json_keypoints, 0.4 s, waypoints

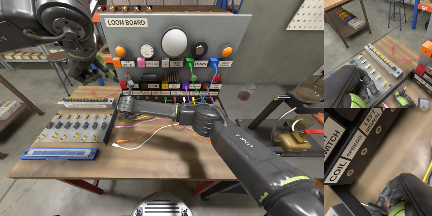R 547 223 51, 39 79 -48, 38 -61 -70, 0, tips 18 35 106, 18 56 108, 7 45 63, -10 43 56, -22 42 51. L 440 187 318, 31 -27 -91, -33 -93 16, 11, tips 18 -28 106, 17 -65 108, 7 -44 74, -10 -40 66, -22 -39 59. Base. Head 0 47. Camera 103 2 539, 68 0 -73, 0 -100 0
{"right": {"points": [500.8, 128.7, 108.3, 543.2, 229.6, 58.1, 551.0, 217.2, 43.9], "thumb": [17.8, 35.2, 106.4], "index": [18.5, 56.0, 108.4], "middle": [6.7, 45.1, 63.2], "ring": [-9.8, 42.9, 56.2], "little": [-21.8, 41.8, 51.3]}, "left": {"points": [402.8, 219.5, 427.6, 434.5, 172.9, 320.5, 444.7, 201.9, 315.5], "thumb": [17.5, -28.2, 106.3], "index": [17.5, -65.1, 107.6], "middle": [6.6, -43.7, 74.0], "ring": [-9.8, -40.4, 65.9], "little": [-21.6, -38.6, 59.4]}, "base": [0.0, 0.0, 0.000], "head": [0.000, 0.821]}

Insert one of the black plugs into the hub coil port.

{"right": {"points": [501.5, 136.0, 78.0, 572.4, 229.8, 52.1, 574.0, 221.5, 34.0], "thumb": [19.6, 50.7, 98.0], "index": [22.0, 41.0, 98.8], "middle": [6.7, 44.4, 62.7], "ring": [-9.9, 43.2, 56.0], "little": [-21.5, 41.8, 51.3]}, "left": {"points": [402.8, 219.7, 427.2, 434.4, 173.1, 320.2, 444.7, 202.1, 315.1], "thumb": [17.6, -28.0, 106.4], "index": [17.2, -65.4, 107.6], "middle": [6.6, -43.7, 74.1], "ring": [-9.8, -40.4, 65.7], "little": [-21.2, -38.9, 59.5]}, "head": [0.002, 0.821]}
